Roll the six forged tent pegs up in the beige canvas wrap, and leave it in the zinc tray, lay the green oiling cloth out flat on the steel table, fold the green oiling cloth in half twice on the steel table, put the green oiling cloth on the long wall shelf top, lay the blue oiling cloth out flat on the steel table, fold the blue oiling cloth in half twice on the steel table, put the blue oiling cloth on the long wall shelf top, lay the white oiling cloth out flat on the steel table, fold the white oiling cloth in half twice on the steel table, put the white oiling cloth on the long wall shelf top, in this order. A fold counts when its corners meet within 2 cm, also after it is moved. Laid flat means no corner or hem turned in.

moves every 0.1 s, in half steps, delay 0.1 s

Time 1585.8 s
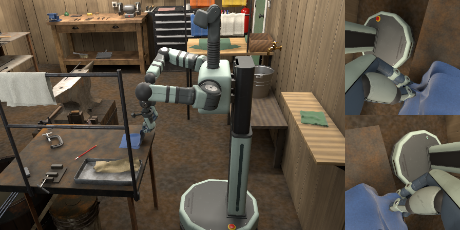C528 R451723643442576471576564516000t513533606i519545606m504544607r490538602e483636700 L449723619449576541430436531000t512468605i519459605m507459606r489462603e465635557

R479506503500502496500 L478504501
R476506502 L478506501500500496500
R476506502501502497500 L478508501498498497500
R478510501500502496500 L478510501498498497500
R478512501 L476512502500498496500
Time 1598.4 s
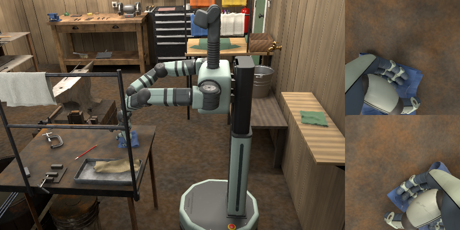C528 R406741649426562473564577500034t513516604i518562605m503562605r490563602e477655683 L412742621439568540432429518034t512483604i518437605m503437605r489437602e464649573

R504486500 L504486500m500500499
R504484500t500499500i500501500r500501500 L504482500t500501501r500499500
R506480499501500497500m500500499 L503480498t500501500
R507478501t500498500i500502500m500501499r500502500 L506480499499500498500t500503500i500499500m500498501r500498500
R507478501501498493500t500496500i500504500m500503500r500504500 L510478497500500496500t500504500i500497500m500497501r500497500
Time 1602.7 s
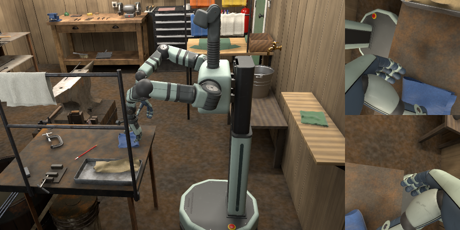C528 R445721663469589467564545562078t512494604i518584605m503584605r489585602e482629694 L431725608449576540426437524063t513498605i518423606m503423605r490423602e466630554

R516496505513468495500t501496499i500504499m500505500r500505500 L520496486500502500500
R510498501510470494500 L520496486t500501500m500499500
R506498499510470497500 L519496485500502500500
R503500498511468499500 L521498484i500499500r500499500
R502500496511466499500t500499500 L522498485500502500500
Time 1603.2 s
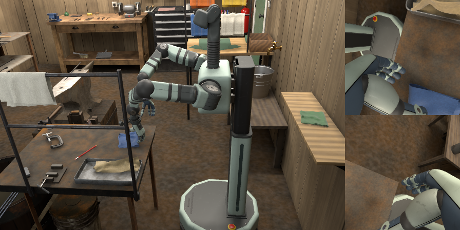C528 R448721664482594470544535583081t513490603i518587605m503589605r489590602e481626687 L436724605449575541427437525065t513499605i518422606m503422605r490422602e468629549

R502502496509466500500 L522496485500504500500t500501500m500499500
R502502496509468500500 L520496486
R504502495508468498500 L520496486501502502500
R502504496508468498500 L520496486
R502504495509468500500 L520496486i500499500r500499500
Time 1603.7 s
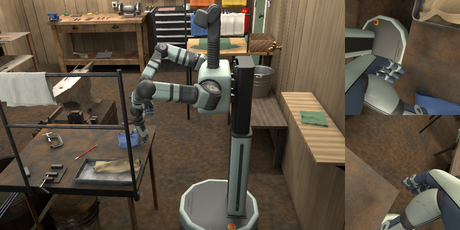C528 R449722663493596474517527595081t513489603i518587605m503589605r489590602e480624681 L441724601449575543428436526066t513500604i518422606m503421605r490421602e469627543

R501504493509468500500 L520496486502502499500
R502506492511468499500 L518496487t500501500m500499500
R502506492511466499500 L519498489500502500500
R501506493509466500500 L517498490
R501506493507468501500 L516496488500502500500
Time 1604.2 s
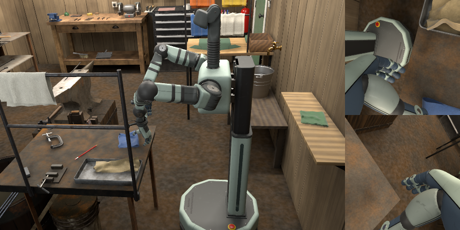C528 R449723661501598482487518598081t513489603i518587605m503589605r489590602e480623674 L446723597450575544428436527068t513501604i518421606m503421605r489420602e471627539

R500506491507468501500 L516496488
R496506489508466502500 L517498490500502500500
R491508484506466503500 L516498491i500499500r500499500
R485510478505468504500 L516496491501502502500
R479512475506468506500 L517496490
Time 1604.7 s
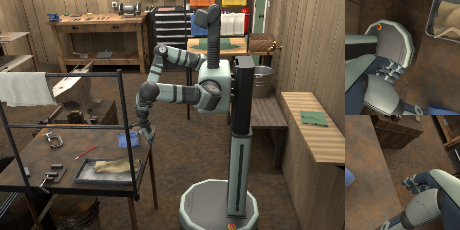C528 R447725658504599489461511591081t513489603i518587605m503589605r489590602e480623669 L449723594451575545428436528068t513501604i518421606m503421605r489420602e473626536

R474512471506466506500 L517496490
R472512470506466506500 L515496489t500501500m500499500
R468514468505468504500 L513498490500502500500
R465516467506468503500 L512498493
R467516466506466506500 L510498497
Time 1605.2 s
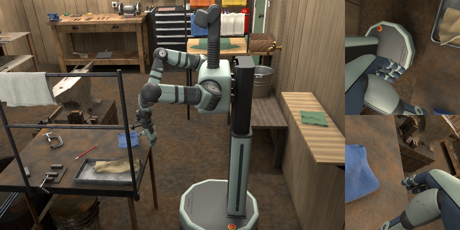C528 R439729649502600496432504573081t513489603i518587605m503589605r489590602e479627660 L453722591451574546429435528070t512502604i518420606m503420605r489420602e475626532

R469518465506466506500e496528481 L508498498r500499500
R468518468505474504500e493536492 L506498499
R470520467501480502500e490544499 L504498500500502500500
R468522468499486503500e491546500
R469526469499490503500e493550492
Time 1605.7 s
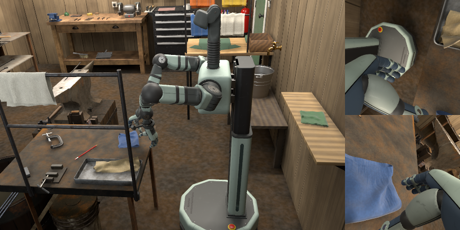C528 R429735640499600501416499555081t513489603i518587605m503589605r489590602e478637657 L454722590451574546429435529070t512502604i518420606m503420605r489419602e475625531

R473524472500494500500e497546483
R476520474500496500500e500542484
R485514481498496501500e499534494
R491510489e498526497
hold
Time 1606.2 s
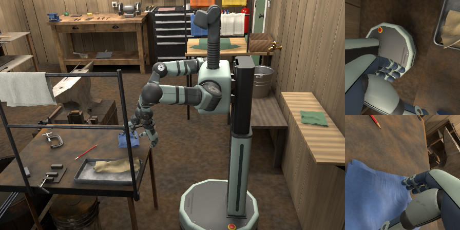C528 R423740633499600501414499550081t513489603i518587605m503589605r489590602e477645655 L454722590452574547429435529070t512502604i518420606m503420605r489419602e475626531

hold
hold
hold
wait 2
R502498503 L500498504
R500498504
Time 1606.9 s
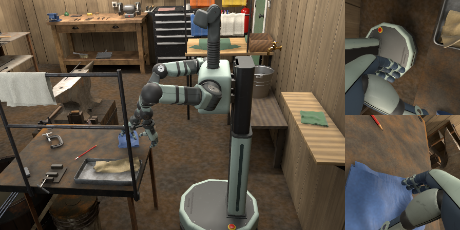C528 R422741633498600500414498550081t513489603i518587605m503589605r489590602e477646654 L454722590451574547429435529070t512502604i518420606m503420605r489419602e475625531

hold
hold
hold
R503502501
R503504501
R503508501
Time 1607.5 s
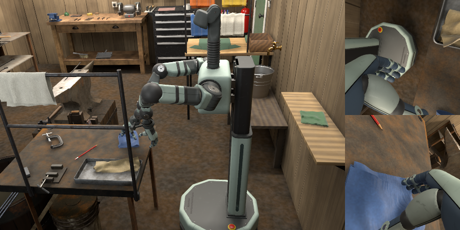C528 R422741633498600500414498550081t513489603i518587605m503589605r489590602e477646655 L454722591451574547429435529070t512502604i518420606m503420605r489419602e475625531

R503512501
R503516501
R503516501
R503514501
R504512500500498500500
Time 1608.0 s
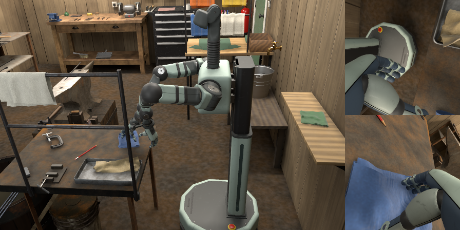C528 R422745633498600500414498550081t513489603i518587605m503589605r489590602e477649654 L454722591451574547429435529070t512502604i518420606m503420605r489419602e475625531

R505506502500494500500
R505504502500488500500i500502499
R505504502500480500500i500502499m501500500
R506504503499472498500t499501500i500503499
R506504503499466498500
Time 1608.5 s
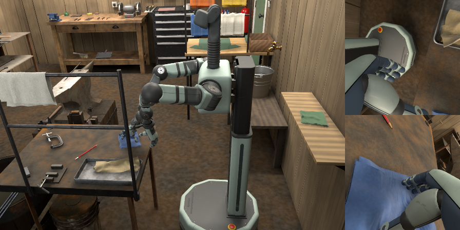C528 R423746633498600501407498538081t514489603i518588605m503590605r489590602e477648657 L454722591451574547429435529070t512502604i518420606m503420605r489419602e475625531

R506504503499466498500i500503499
R507504505500466500500
R508504502500466500500
R508502502499466498500m501498501 L501498502
R508502502499466498500
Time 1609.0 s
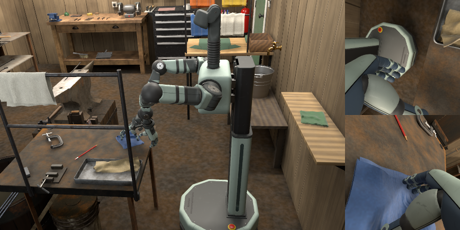C528 R424746633498600501400498508081t513489603i518590604m503591605r489590602e476642663 L454722591451574547429435529070t512502604i518420606m503420605r489419602e475625531

R507504505497466499500t499501500
R508504502499466498500
R508504502499466498500i499499500m501497501
R508504502499466498500
R509502504499466498500t499500500
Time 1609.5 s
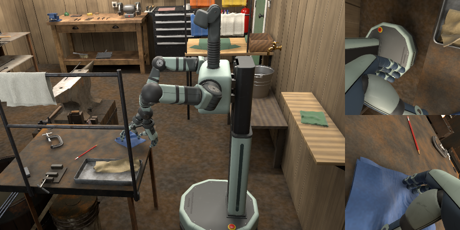C528 R424746634498600500402498478081t513490603i517589604m503591605r489590602e476639668 L454722591451574547429435529070t512502604i518420606m503420605r489419602e475625532

R509504504500466500500t499501500m501497501
R510504501500466500500i501500500
R510504501499466498500t499502500
R508504502499466498500t499502500
R509504504499466498500t500502500
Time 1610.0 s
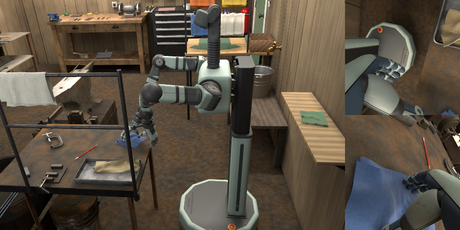C528 R426746634497600499413497450081t512491603i518589604m504590605r489590602e476639672 L454722591451574547429435529070t512502604i518420606m503420605r489419602e475625531

R509504504501466497500t500502500
R509504504501466497500t500503500m500497500
R511504503499466498500
R511504503500466500500t500502501
R509504504502466499500t500501501
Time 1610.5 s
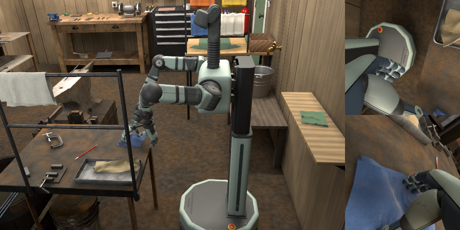C528 R427746634498600498430497429081t513494603i518589604m503589605r489590602e476640674 L454722591451574547429435529070t512502604i518420606m503420605r489419602e475625531

R509504504501466497500m500499501
R509504504499466498500
R510504506500466500500t499500500
R511504503500466500500
R511504503502466499500
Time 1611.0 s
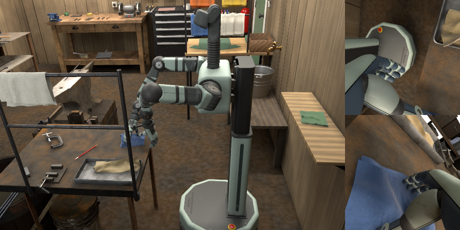C528 R429746634498600498457498410081t513494603i518589604m503589605r489590602e476643675 L454722591451574547429435529070t512502604i518420606m503420605r489419602e475625531

R509504504502466499500
R510504506499466498500m501499500
R512504505499468498500
R512504505500466500500
R511504503502466499500
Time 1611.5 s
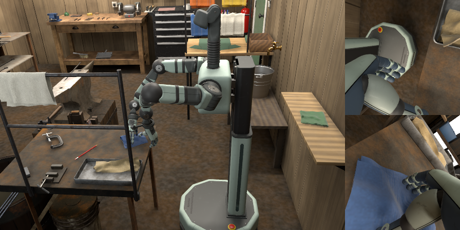C528 R431746635499600498486498401081t513494603i518589604m503589605r489590602e476648675 L454722591451574547429435529070t512502604i518420606m503420605r489419602e475625531

R509504504502466499500
R510504506500466500500t500501500
R512504505500466500500
R512504505500468500500
R512504505500468500500
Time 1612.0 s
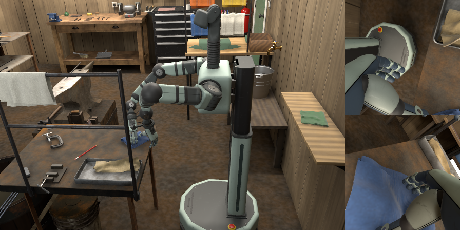C528 R432746635499600498516498401081t513494603i518589604m503589605r489590602e476654674 L454722591451574547429435529070t512502604i518420606m503420605r489419602e475625531

R514504504502466499500
R514504504501466497500
R514504504499466498500
R514502504500466500500
R514502504500466500500t500501500
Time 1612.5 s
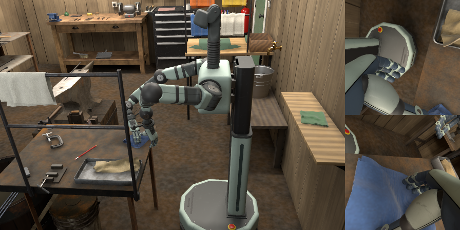C528 R435746636500600498545498411081t513493603i518589604m503589605r489590602e477663673 L454722591451574547429435529070t512502604i518420606m503420605r489419602e475625531

R513504502500468500500
R510504501500468500500m501500501
R510502501502468499500
R508502502502474499500t499500500
R507502501500482500500
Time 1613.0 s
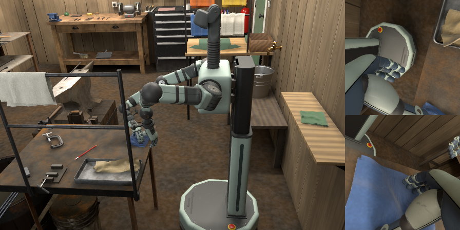C528 R436746636501600499566499425081t514494603i518589604m504590606r489590602e479671670 L454722591451574547429435529070t512502604i518420606m503420605r489419602e475625531

Rt498500500
R506498503t498501500m500498500
R506488503
R505476502
R505466502t500498501
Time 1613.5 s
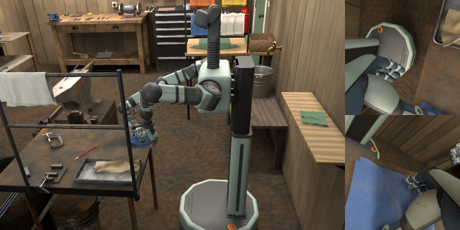C528 R436744636501600499570498429081t512494603i518589604m504589606r489590602e479670669 L454722591451574547429436529070t512502604i518420606m503420605r489419602e475625531

R508466502t500496501m500501500
R507474501
R505482502
hold
hold
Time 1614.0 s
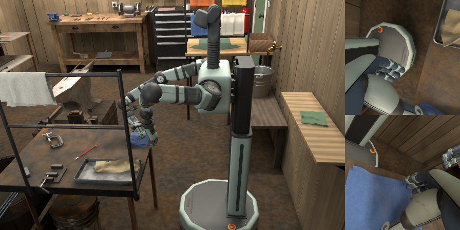C528 R437738636501600499570499429081t512490603i518589604m504590606r489590602e477663671 L454722591451574547429435529070t512502604i518420606m503420605r489419602e475625531

hold
hold
hold
hold
R504498500
R506498499
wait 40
R506490506500512500500
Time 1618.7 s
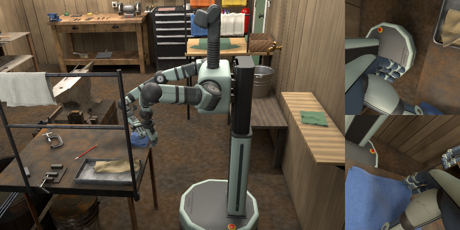C528 R437738636501600499570498429081t512490603i518589604m504590606r489590602e477663671 L454722591451574547429435529070t512502604i518420606m503420605r489419602e475625531

R508480514500526500500
R511468519500544500500
R516462523500556500500
R514464524500562500500
R513470523500564500500
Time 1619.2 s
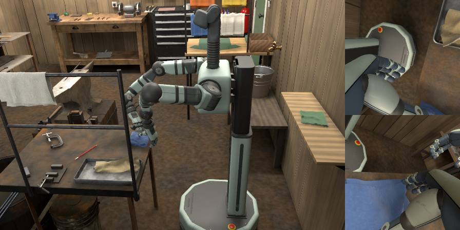C528 R438732640500600499542499409081t512490603i518589604m504590606r489590602e476640673 L454722591451574547429435529070t512502604i518420606m503420605r489419602e475625531

R513478523500564500500
R512482521500564500500
R513484518500564500500
R513484518500562500500
R512486516500562500500
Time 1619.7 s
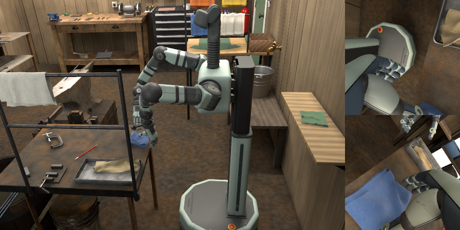C528 R441727646500600499483499401081t512490603i518589604m504590606r489590602e480622674 L454722591451574547429435529070t512502604i518420606m503420605r489419602e475625531

R511488515500562500500
R511490515500562500500
R509490516500562500500
R510492517500562500500
R512494516500564500500e514476488
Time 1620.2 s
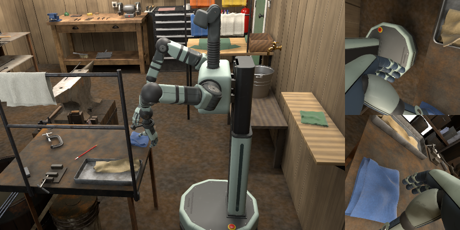C528 R443724650499600499432498427081t512490603i518589604m504590606r489590602e485613673 L454722591451574547429435529070t512502604i518420606m503420605r489419602e475625531

R512494516501562502500
R511494519503562501500
R512496521502564499500
R513496523500564500500e509488467
R513496523500564500500e505494481
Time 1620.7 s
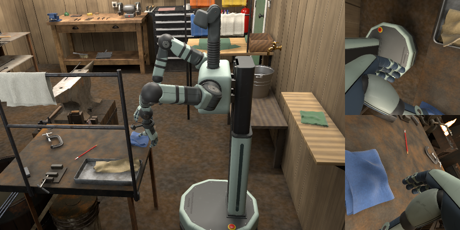C528 R446723654499600500404499471081t512490603i518589604m504590606r489590602e488608666 L454722591451574546429435529070t512502604i518420606m503420605r489419602e475625531

R514498524500564500500e502500487
R513498523500564500500e498508488
R511496519503564501500e492514486
R511496515503564501500e487520489
R511498512500566500500e490520483
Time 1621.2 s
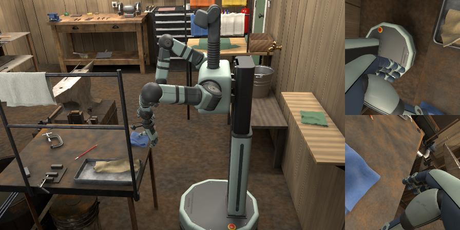C528 R449722660498600500406498534081t512490603i518589604m504590606r489590602e487609662 L454722591451574547429435529070t512502604i518420606m503420605r489419602e475625531

R512498509496564498500e495516482
R509498504493562495500 L502498503
R508498502490562494500 L503498505498500501500
R509500504487562493500 L502500508
R509500504485560494500 L503502510497502499500
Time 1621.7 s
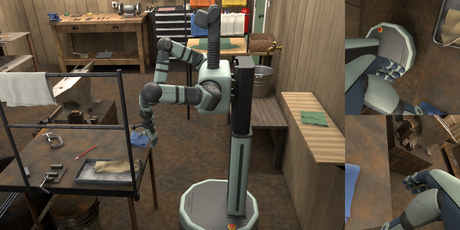C528 R451722661501600495436504577081t512490603i518589604m504590606r489590602e486611660 L454722591451574546429435529070t512502604i518420606m503420605r489419602e475625532

R509500504485560494500 L502500512
R508500502485562494500 L502500512498502501500
R510500501484562493500t501501501i500498501m500498500r500498500 L503502514498502501500
R513500502484560493500t501500500i500499501m499500500r500499500 L503502514497502499500
R513498502485558497500t500501501i500498501m500498500r500498500 L504500516496502500500
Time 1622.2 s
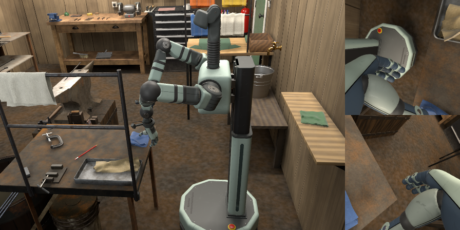C528 R453722661499598479494521598081t513490603i518589604m504589606r489589603e484614668 L454723594452575546430436532070t512502604i518420606m503420605r489419602e473625537

R512500498483558503500 L505500520496502500500
R514504492481558506500t500502501m500499500 L505502525494504501500
R516506488478558510500t500503501r500498500 L504504528493506499500
R517508481478558510500t500503501i500499501m500499500r500499500 L504504532493506499500
R517510477480560509500i500496501m500496500r500497500 L505506536494504501500
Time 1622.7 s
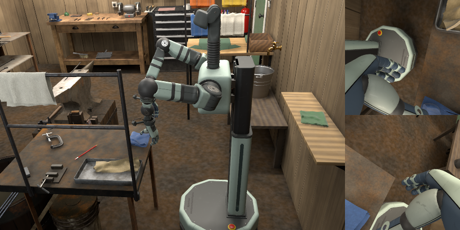C528 R456723658480592467542539582081t513493604i518587605m503588606r489587603e484617682 L455724600454578543431438538070t512502604i518420606m503420605r489419602e470625546

R515510473481560511500t500507501i500497501m500499500r500496500 L506506538494504501500
R516512468479558512500t500501500i500499500r500500499 L506506543493506499500
R515512466481556511500t500502500i500497500m500497500r500498500 L507506544493504499500
R514510472483546507500i500498499r500497500 L506506538494504501500
R511506478489534504500i500501499m500496500 L503504526
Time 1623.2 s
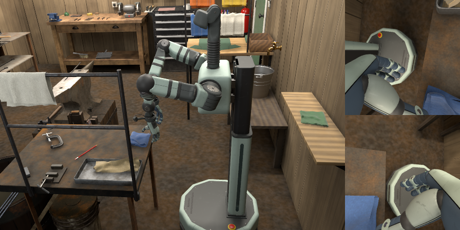C528 R458726651456584468570555546074t513497605i518581607m503585606r489584602e483622691 L456726610456580540433441544070t512502604i518420606m503420605r489419602e467626558

R507502487493518504500i500503498 L502502512498502501500
Ri500504498
Ri500505499
Rt500507501i500503499m500498500
Rt500499499i500506498m500499499
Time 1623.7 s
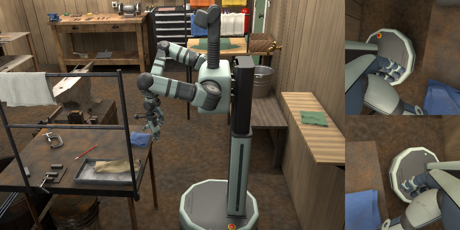C528 R459726648448580470575559531071t513498605i517581607m503581606r489581602e483624693 L456727614456580539434441546070t512502604i518420606m503420605r489419602e467626563

Rt500499499i500501499
R500500500t500499500m500499500
R499500498t500499500i500497500m500500501 L501498497
hold
Rm500501500
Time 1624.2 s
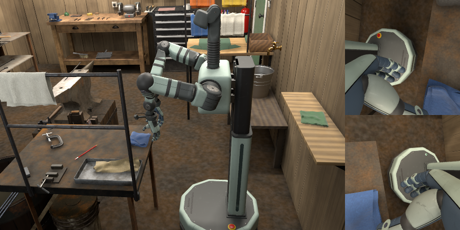C528 R459727648449580470575559531069t513499605i517581606m504580605r489581602e483624693 L456727613456580540434441546070t512502604i518420606m503420605r489419602e467626563

hold
hold
R500506500t500499500 L501506502499500498500
R497514499502500499500t500498500i500501500m500501500r500501500 L498514505
R494528497 L495526512499500498500
R490540494501500497500t500498500i500502500m500502500r500502500 L494538517499500498500
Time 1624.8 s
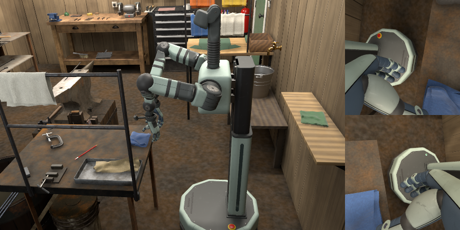C528 R458730648449581471575558531073t513497605i517582606m504581605r489582602e482627691 L456730615457581539433442546070t512502604i518420606m503420605r489419602e466628565

R487548493501500497500r500502500 L493546520498500497500
R487550493501500497500t500498500i500502500m500503500r500503500 L493548520496500498500
R490548494501500497500m500502500 L494544517496500498500
R494544497502500496500t500499500i500502500m500502500 L496540514
R496538498i500501500 L498534508499500498500
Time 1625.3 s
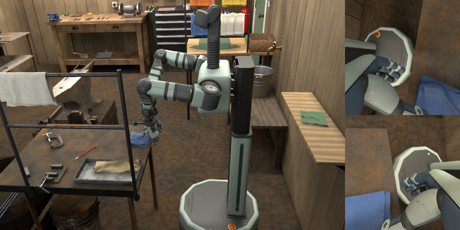C528 R455743647452583472577555532078t513494605i518585605m503585605r489585602e478637686 L454742619459583537431445548070t512502604i518420606m503420605r489419602e464638573

R499532498 L501530502
R502528499 L503526501499500498500
R502526499 L502524499
R502522499 L502522499
R503518501 L502516499t500499500r500501500
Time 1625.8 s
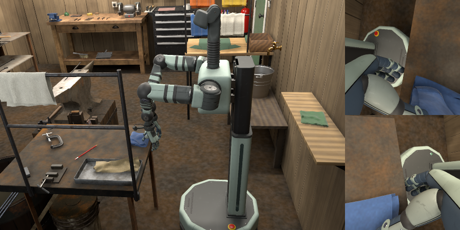C528 R454751646452583472577555532079t513494605i518585606m503585605r489585602e477643684 L453749620460584536431446548070t512502604i518420606m503420605r489419602e464644576

R503512501 L502510499
L502504499501500502500t500498500m500502500
R502502499 L503500494t500497500i500501500m500501500r500502500
L503498489501500502500t500490501i500505501m500503500r500503500
L502496487t500499500i500502500m500502500
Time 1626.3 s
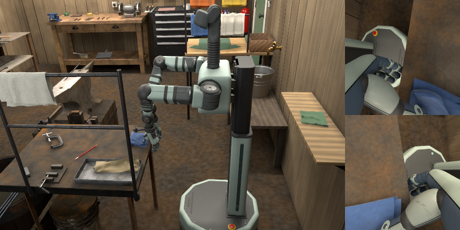C528 R454753647452583472577555532081t512492604i518585606m503585605r489585602e477645684 L454751619459583537431445548064t513498605i518422606m503421605r489421602e464645575

Rt500503501 L503496485501500502500t500497500m500501500r500503500
L505498484t501489500i500504500m500503500r500504500
Rt501504501 L504498486501500502500t500499500i500500499r500502500
L503498489t500501500i500499500m500501500r500501500
Rt501505501 L503500489t500495500i500502500m500502500r500504500
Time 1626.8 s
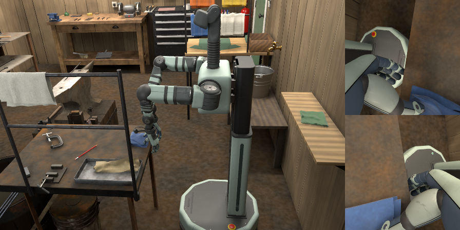C528 R454753646452583472577556532081t512492604i518585606m503585605r489585602e477645684 L454750616458583537432444547057t512494605i518424606m503425605r490425602e464644572

L503500489t500501500i500501500m500501500r500501500
Rt501505501 L503500489501500502500t501499500r500502500
L502500492t501490499i500505500m500504500r500503500
Rt501506502 L502500495t501500500i499500500m500501500r500499500
L502498496501500502500t501503500i500500499m500499500
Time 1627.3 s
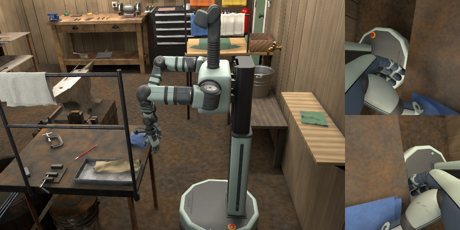C528 R454753646452583472577556532080t512492604i518585606m503585605r489585602e477645684 L454751613457582538432443547051t512491605i518428606m503428605r490428602e463644570

L503494498i500499500m500499500
L502488499504500502500t501504500i500499500m500498500r500498500
Rt501506502 L500484500i500498500r500498500
L500482500502500503500t500501500
L500482500
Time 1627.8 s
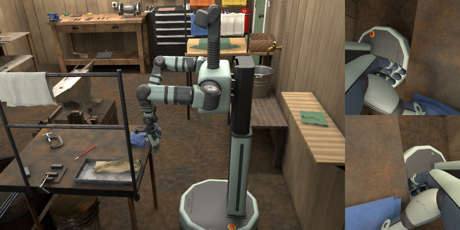C528 R454753646452583472577556532080t512493604i518585606m503585605r489585602e477644684 L454748613456580540434441546060t513497605i518425605m503425605r489425602e464641568

Rt502506501 L500486500
L500490500
hold
Rt501506501 L503498501
hold
hold
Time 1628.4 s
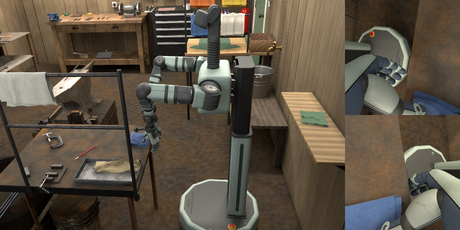C528 R454753646451583472577556532079t513493604i518585606m503585605r489585602e477644684 L454746613455580540434441546060t513497605i518424605m503425605r489425602e464640567

Rt501506502
hold
R503500501t501507502 Lt500501500m500499500r500499500
L501500502
R502496499t501506502r500501500 L498500505t500503500i500497500m500497500r500497500
R501492502501500497500t501505501 L499500510499500498500
